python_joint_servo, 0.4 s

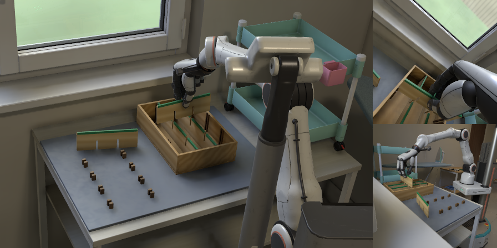R joints -15 24 84 -4 37 -21, 753 222 896, 6 -2 -100, 92 39 5, 0, tips 21 55 176, 33 76 178, 9 77 177, -14 60 80, -31 60 73. Torso joints 345. Base. Camera -988 449 1945, 83 -12 -54, -8 -99 9
arm.servo_j([-0.268, 0.421, 1.467, -0.073, 0.650, -0.370])
arm.gripper.move(0.000)
arm.move_thumb(0.021, 0.055, 0.176)
arm.move_index(0.033, 0.076, 0.178)
arm.move_middle(0.009, 0.077, 0.177)
arm.move_ring(-0.014, 0.060, 0.080)
arm.move_little(-0.031, 0.060, 0.073)
torso.move(0.345)
base.move(0.000, 0.000, 0.000)

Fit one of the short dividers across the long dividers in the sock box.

arm.servo_j([-0.275, 0.427, 1.486, -0.069, 0.621, -0.354])
arm.move_thumb(0.023, 0.071, 0.171)
arm.move_index(0.032, 0.068, 0.175)
arm.move_middle(0.009, 0.069, 0.174)
arm.move_ring(-0.015, 0.060, 0.079)
arm.move_little(-0.030, 0.059, 0.073)
